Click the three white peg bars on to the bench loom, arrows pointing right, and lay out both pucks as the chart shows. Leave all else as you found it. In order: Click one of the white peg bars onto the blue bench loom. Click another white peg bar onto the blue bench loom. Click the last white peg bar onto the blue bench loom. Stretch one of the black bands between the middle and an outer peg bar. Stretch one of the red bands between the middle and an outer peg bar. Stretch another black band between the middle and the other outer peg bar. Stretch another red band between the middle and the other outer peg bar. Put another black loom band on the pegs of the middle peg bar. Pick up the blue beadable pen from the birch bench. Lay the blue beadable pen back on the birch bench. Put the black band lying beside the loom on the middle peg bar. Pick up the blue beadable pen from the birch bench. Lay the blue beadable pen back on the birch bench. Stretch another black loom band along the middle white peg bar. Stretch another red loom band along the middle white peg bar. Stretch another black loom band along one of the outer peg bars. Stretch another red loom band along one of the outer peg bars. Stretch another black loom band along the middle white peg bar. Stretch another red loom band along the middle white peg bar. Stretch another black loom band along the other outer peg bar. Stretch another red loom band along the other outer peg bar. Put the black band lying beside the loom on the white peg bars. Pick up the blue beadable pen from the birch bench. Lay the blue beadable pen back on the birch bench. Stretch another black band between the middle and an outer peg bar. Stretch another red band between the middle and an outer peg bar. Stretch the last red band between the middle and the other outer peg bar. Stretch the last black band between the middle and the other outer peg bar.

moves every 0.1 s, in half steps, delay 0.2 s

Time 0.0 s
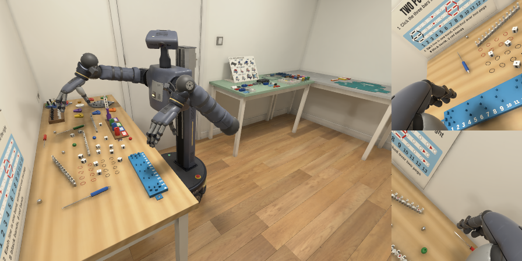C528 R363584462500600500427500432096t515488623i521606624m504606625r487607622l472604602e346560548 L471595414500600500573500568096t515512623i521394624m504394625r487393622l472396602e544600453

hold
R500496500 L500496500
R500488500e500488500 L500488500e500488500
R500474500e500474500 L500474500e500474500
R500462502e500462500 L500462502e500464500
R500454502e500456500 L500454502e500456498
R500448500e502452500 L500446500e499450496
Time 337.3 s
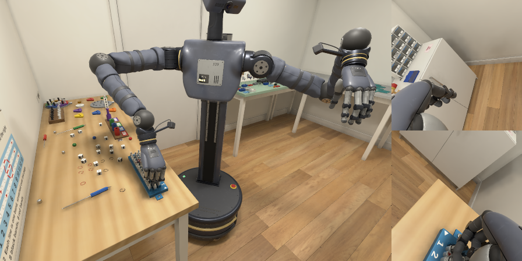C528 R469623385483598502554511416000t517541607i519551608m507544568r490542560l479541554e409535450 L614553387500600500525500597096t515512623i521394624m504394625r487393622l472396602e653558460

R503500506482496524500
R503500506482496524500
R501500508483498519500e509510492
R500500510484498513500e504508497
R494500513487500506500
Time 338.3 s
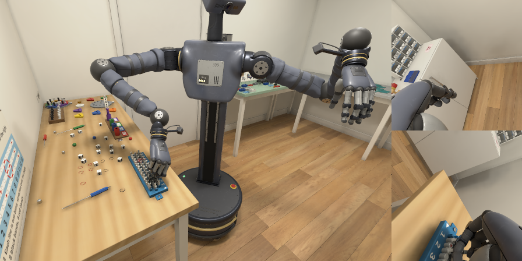C528 R467623389463590477554501416000t517541607i519551608m507544568r490541561l479541555e408540451 L614553387500600500525500597096t515512623i521394624m504394625r487393622l472396602e653558459

R491500496
R493500497
hold
hold
hold
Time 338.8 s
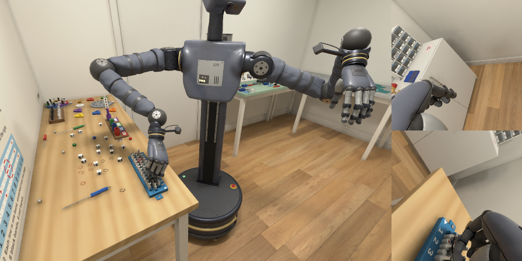C528 R465623388463590477554501416000t517541607i519551608m507544568r490541561l479541555e406540453 L614553387500600500525500597096t515512623i521394624m504394625r487393622l472396602e653558459

R496502499t501505498i501495497m500500499r499501499l500500499
R493502495500500498500t501505497m500501498r499501498l500500498
R493502493503500493500m500500497
R492502491508500486500m500501498r500501498l500501498
R494504489512500479500i501495497m500500498r500501498
R496504491516500475500
R499502494514500479500
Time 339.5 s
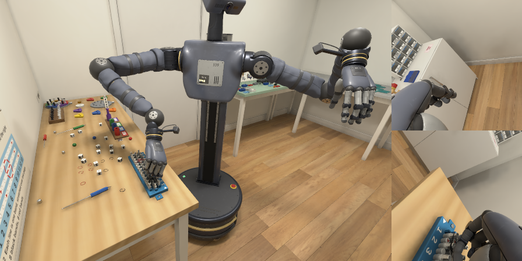C528 R464623387469593481554500416000t518541607i519551608m507544565r490542558l478541552e405539454 L614553387500600500525500597096t515512623i521394624m504394625r487393622l472396602e653558459

R499500496509500484500t501504498i501496498m500500501
hold
R498500498501500496500r500500501l501499501
Rt500503498i500497498m500500501
Rm500500502r500499502l501499502
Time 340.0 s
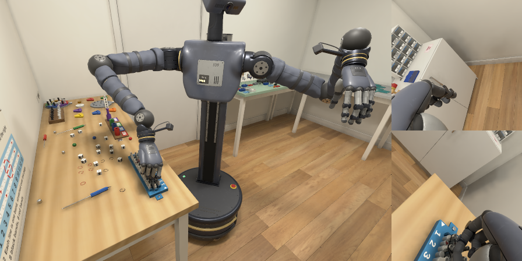C528 R464624386483598489554500416000t518541607i520551608m507544565r490543557l478542552e404537455 L614553387500600500525500597096t515512623i521394624m504394625r487393622l472396602e653558459

hold
Rt500502499i500499499m500500502r500500502
Rt500498500i500503500m500500502r500500502l500500503
Rt500496500i499506500m500498505r500497504l500500503
Rt500496500r500498504l500500503
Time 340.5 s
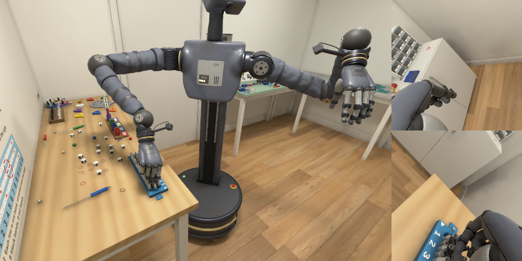C528 R464624386484598490554500416000t517541606i519552608m507544567r490542560l479540554e404537455 L614553387500600500525500597096t515512623i521394624m504394625r487393622l472396602e653558459

Rt500497500m500499504
Rt500497500r500500502l500500502
Ri500502500m499501502r500500502
Rl500499501
R502498500t500500501
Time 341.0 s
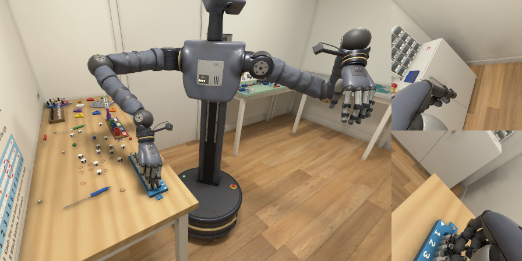C528 R464624386484598490554500416000t517536606i519557607m507543573r490540565l478540559e404537455 L614553387500600500525500597096t515512623i521394624m504394625r487393622l472396602e653558459

R502496500
R502488500t500501500l501499501
R498482500500502500500e500480498
R478480502500508498500e490482514
R452484503499514496500i500499500
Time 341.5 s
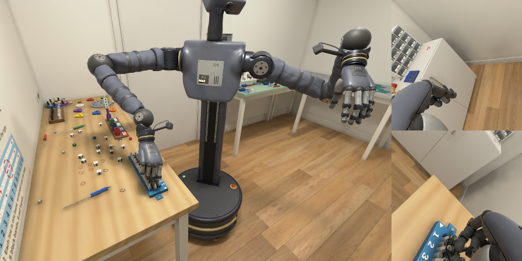C528 R464621386484598490553500415000t517536606i519558608m506543574r490540566l479539560e404535455 L614553387500600500525500597096t515512623i521394624m504394625r487393622l472396602e653558459

R420490507501520492500
R402494508500526490500
R396502509499528492500
R402508508499526492500e471502552
R408512507499526492500e478500547
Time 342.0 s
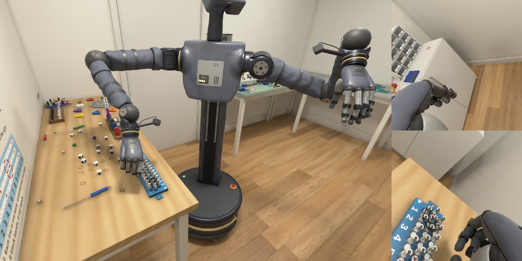C528 R444619388488599492536497407000t517536606i519558608m506543574r490540566l479539560e395534468 L613553387500600500525500597096t515512623i521394624m504394625r487393622l472396602e653558459

R412516506501524492500
R414520508501524492500
R414522508499524494500
R416522507499524494500
R416520507499522492500
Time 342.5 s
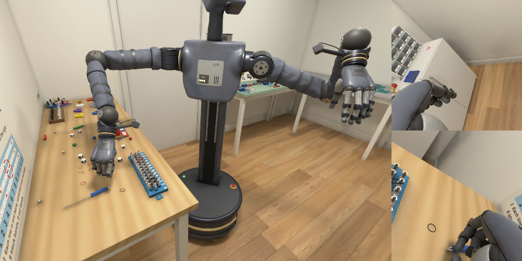C528 R421624389494600493514494401000t517536606i519558608m506543574r490540566l479539560e390536479 L614553387500600500525500597096t515512623i521394624m504394625r487393622l472396602e653558459

R416518507499522492500
R420518507499522494500e496500513
R436516506499518496500
R456510502499512496500
R476506502500506498500
